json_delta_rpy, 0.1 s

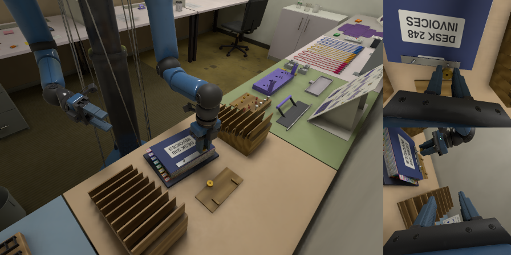R 387 -39 207, 73 67 -10, 15 -2 99, 50. L 493 272 97, 1 0 -100, -26 97 0, 23. Base. Camera 936 42 656, -68 27 -68, 33 94 5

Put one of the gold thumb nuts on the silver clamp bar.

{"left": {"position": {"x": -2.0, "y": -0.8, "z": -1.1}, "rotation": {"roll": 0.1, "pitch": -0.1, "yaw": 0.8}, "grip": 0.00}}
